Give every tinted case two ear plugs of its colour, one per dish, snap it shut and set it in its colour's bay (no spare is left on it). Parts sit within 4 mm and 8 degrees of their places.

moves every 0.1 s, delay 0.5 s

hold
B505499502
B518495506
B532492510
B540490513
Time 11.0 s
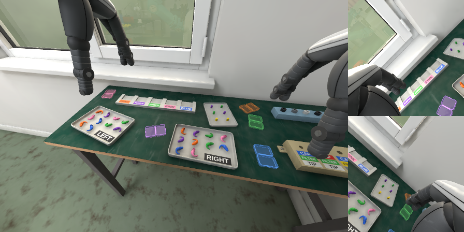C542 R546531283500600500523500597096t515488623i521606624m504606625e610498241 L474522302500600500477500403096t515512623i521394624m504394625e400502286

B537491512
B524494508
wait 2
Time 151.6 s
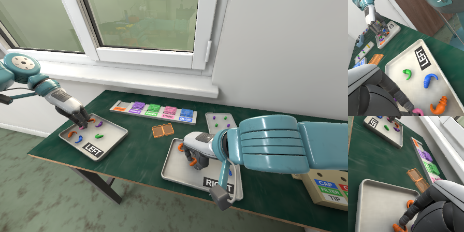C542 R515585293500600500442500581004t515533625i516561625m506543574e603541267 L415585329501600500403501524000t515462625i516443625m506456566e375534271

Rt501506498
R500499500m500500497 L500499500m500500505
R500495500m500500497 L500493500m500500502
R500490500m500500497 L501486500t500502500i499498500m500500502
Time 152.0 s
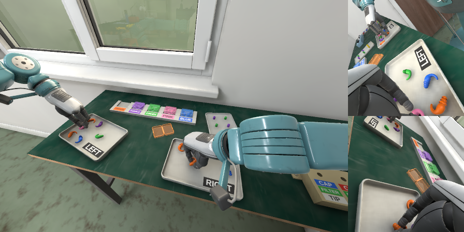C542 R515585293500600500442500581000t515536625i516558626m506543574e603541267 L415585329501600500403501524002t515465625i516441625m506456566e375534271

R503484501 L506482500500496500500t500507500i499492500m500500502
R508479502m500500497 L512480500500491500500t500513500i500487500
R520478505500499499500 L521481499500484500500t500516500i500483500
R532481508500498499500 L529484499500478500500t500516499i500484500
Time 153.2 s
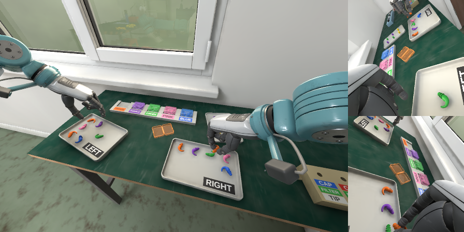C542 R533573297500600500439500579000t516537624i516557625m507544566e616537254 L431572329500600500402500481038t515490624i515416625m507457574e372534267

L538500499500470499500
L538500499500470499500
L538501499500470499500
L538501499500470499500
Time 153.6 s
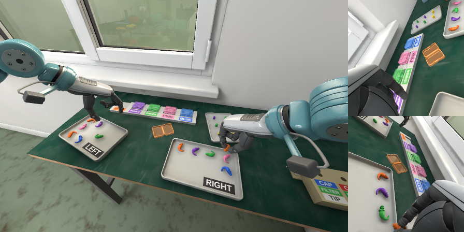C542 R540576299500600500437500578000t516537624i516557625m507544566e620538249 L448570329500600501419500442040t515491625i515416625m507457574e374531269

L539503499500470499500
L538503499501470500500
L537504499501471500500
L534506499500473499500
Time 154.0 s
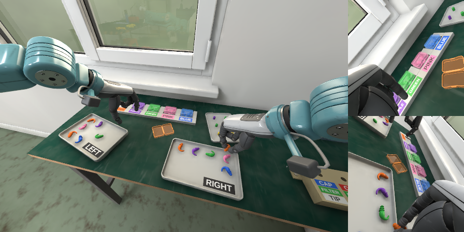C542 R540576299500600500437500578000t516537624i516557625m507544566e620538249 L464570328500600501451500413039t515491625i515416625m507457574e383522281

L528507499500478499500e550493513
L521507499500484500500e537496508
L511505499500491500500e522500504
Le507500501
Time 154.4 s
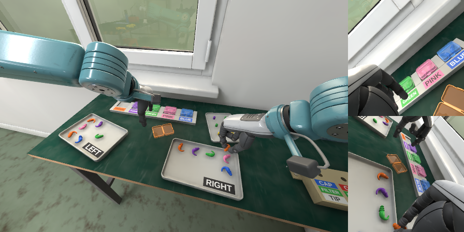C542 R540576299500600500437500578000t516537624i516557625m507544566e620538249 L480571328499600501493501400039t515491625i515416625m507457574e406512296

hold
hold
L500499500
hold
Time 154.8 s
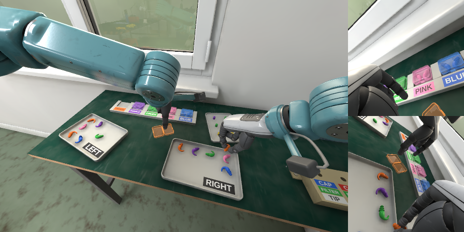C542 R540576299500600500437500578000t516537624i516557625m507544566e620538249 L492574327499600501523501403039t515491625i515416625m507457574e428509302

L500500501
L500500501
hold
hold
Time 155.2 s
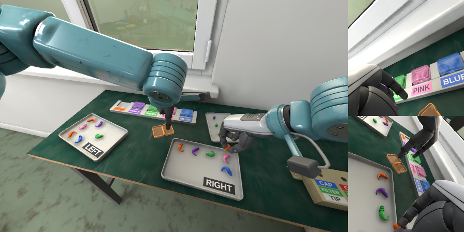C542 R540575299500600500437500578000t516537624i516557625m507544566e620538249 L493574327499600501528501404039t515491625i515416625m507457574e430509302

hold
L501517499
L503532498
L502532498500499500500
L501520499t500496500i500503500
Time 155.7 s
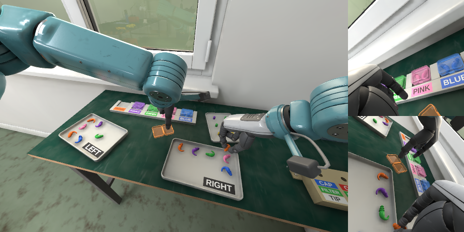C542 R540575299500600500437500578000t516537624i516557625m507544566e620538249 L494574327500600501528501404039t515491625i515416625m507457574e430509303

L500510499t500494500i500505500
Li500505500
Li500505500
Li500505500
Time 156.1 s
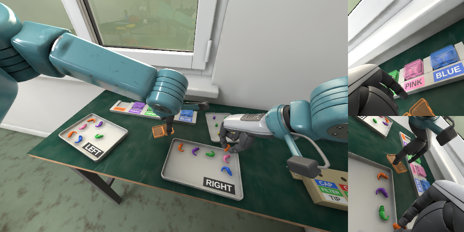C542 R540576299500600500437500578000t516537624i516557625m507544566e620538249 L494583327499600501528501404039t515491625i515416625m507457574e431512304

Lt501496500i500505500
Li500505500
Lt500498500i500502500
Lt501494499i501505499m500500498
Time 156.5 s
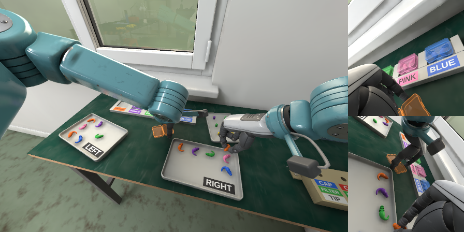C542 R540575299500600500437500578000t516537624i516557625m507544566e620538249 L494586327500600501529501404034t515488625i515421625m507457574e433515306

Lm500500497
L499500500t501492499i501505499m500500497
L499496500m500500497
L500491500501501500500m500500497
L499485500501505500500i500506500m500500497e493489495
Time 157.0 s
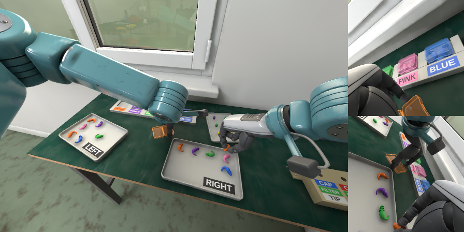C542 R540576299500600500437500578000t516537624i516557625m507544566e620538249 L494586327500600501529501404032t515488625i515425626m507457574e433515306

L498481499500511500500m500500497
L496482498500517500500
L495486498500523500500
L494489497500527500500
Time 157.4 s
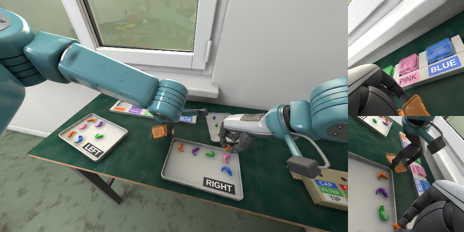C542 R540576299500600500437500578000t516537624i516557625m507544566e620538249 L494585326500600501529501404030t515486624i516425625m507457570e432515305

L493490497500529500500e464501488
L493493497499530500500
L493495496499531500500
L493496496500531500500
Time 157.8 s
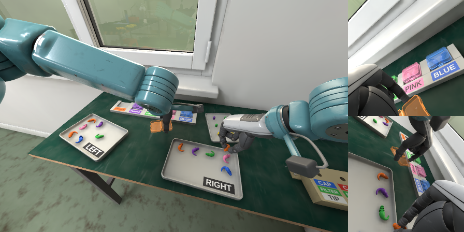C542 R540576299500600500437500578000t516537624i516557625m507544566e620539249 L493579326500600502510502400030t515486624i515425626m507457566e426511303

L493496497500530500500
L493498497500530500500e476509487
L493498497500530500500
L493499497500530500500
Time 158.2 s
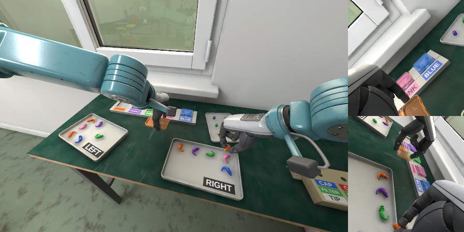C542 R540576299500600500437500578000t516537624i516557625m507544566e620538249 L490575325500600501467501406030t515486624i515425626m507457566e411512298

L494499496500531500500
L494500496500531500500
L493501497500530500500
L493502497500530500500
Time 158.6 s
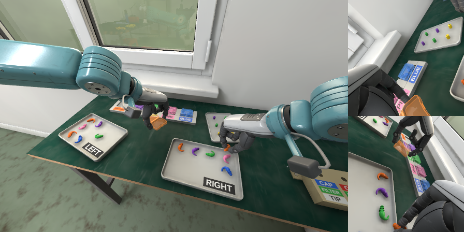C542 R540575299500600500437500578000t516537624i516557625m507544566e620538249 L488573323501600501433501426030t515486624i515425626m507457566e399517293

L493502496500531500500e503510505
L494503496500531500500e507506507
L494503496500531500500
L493504496500531500500
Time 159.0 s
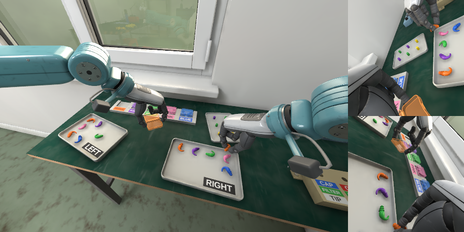C542 R540575299500600500437500578000t516537624i516557625m507544566e620538249 L485572321501600500407502462030t515486624i515425626m507457566e393522291

L493505496500531501500
L494506497501529501500
R500500500 L495507497501527500500t499494500i501507499m500499499
L496508497500522500500e512503508
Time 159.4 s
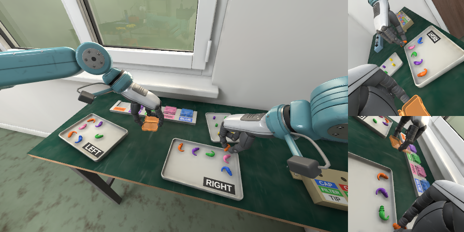C542 R540575299500600500437500578000t516537624i516557625m507544566e620538249 L482574320502600499401502512030t515486624i515425626m507457566e394526293

L496510498500516500500e510501506
L498507499500509501500
hold
hold
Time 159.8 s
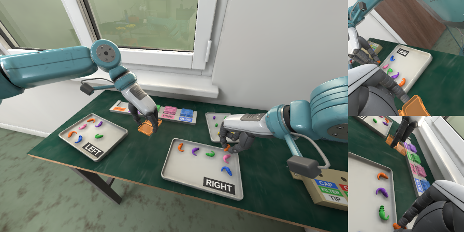C542 R540575299500600500437500578000t516537624i516557625m507544566e620538249 L479575318501600499413501549030t515486624i515425626m507457566e399530297

hold
L500510501
L500520501501499499500
L499519500
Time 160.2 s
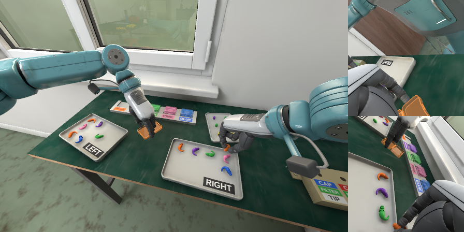C542 R540576299500600500437500578000t516537624i516557625m507544566e620538249 L478579318501600499428502569031t514487624i515426626m507456565e403532300

R499499500 L500512500t501495500i500505499
R494496501 L500506500t500498500i500502500
R488494503 Lt500501500i500499500
R481493505 Lt500501500i500498500
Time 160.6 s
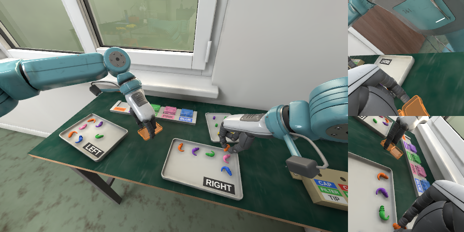C542 R540576299500600500437500578000t516537624i516557625m507544566e620539249 L478581318501600499428501569031t514487624i516426626m507456565e403532300

R475494506 Lt500502500i500498500
R470496507 Lt500503500i500498500
R468497507 Lt500507500i500493500m500500501
R467498508 Lt501508500i500492500m500501505
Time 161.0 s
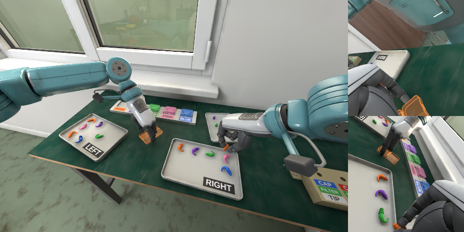C542 R538575299500600500438500578000t516537624i516557625m507544566e619538250 L478586318501600500427501569032t514487625i515425626m507456565e403535300

R467498508e473493522 L500499500t501507500m500500506
R467499508 L500494500m500500506
R467499507 L499487500t501498500i500502500m500500505
R467500507 L494480500500496500500t501490500i500508500
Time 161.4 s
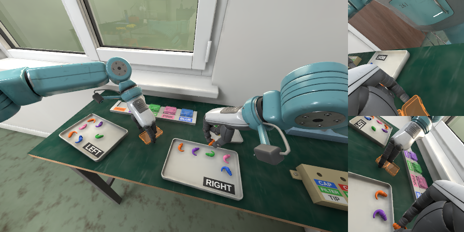C542 R529573302500600500437500578000t516537624i516557625m507544566e612536259 L478587318501600500427501569034t514488625i515423626m507456565e403535300

R467500508 L487476501500491500500t500489500i500511500
R467501508 L475476502500485500500t500489500i500511500e474489481
R467502507 L464480502500479500500t500490500i500513500e465492472
R467502507 L455485502500474500500t500491500i500512500e458500463
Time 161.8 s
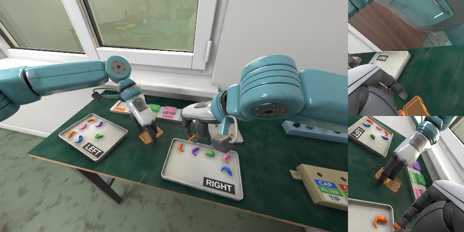C542 R513572305501600500437501578000t516537624i516557625m507544566e600534269 L478585318501600500427501569046t515496625i515415626m507456572e403535300

R467502508e470498509 L448489502500472500500t500491500i500507500e459505458
R469504508e471499507 L444493503499473501500t500489500i500504500e463508455
R471505506e473500505 L441495503499475501500t500498499i501505498m500500499
R478508505 L438498504500478501500t500496499i501507498m500500497
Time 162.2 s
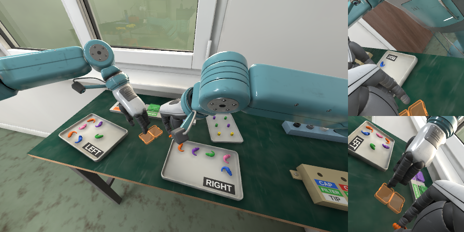C542 R498572309501600499437501578000t516537624i516557625m507544566e587533276 L470575318501600500417501556027t515484625i515428626m507456574e396531295

R485508504 L436501504500480500500t500497500i500499500m499500500
R492505502 L438503504500484500500t500496500i500501500m499500500
L442505503500488501500t500495499i500503499m500500498
L453507503500492501500t500499500i500498500m500500501
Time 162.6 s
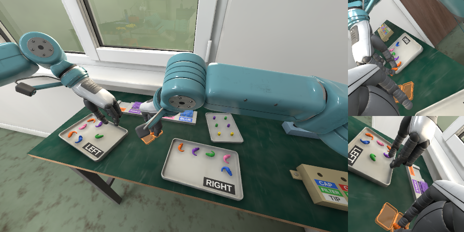C542 R486573312501600500437501578000t516537624i516557625m507544566e573533280 L450571319501600500403501523012t515474625i515437626m507456574e379533278

L465508502500496501500i499496501
L481505501
L494502500
hold
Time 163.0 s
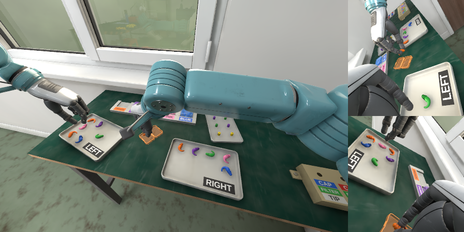C542 R479576313500600500437501578000t516537624i516557625m507544566e566534281 L421571321501600501400501491006t515469624i516441625m506456573e369538260

hold
hold
hold
hold
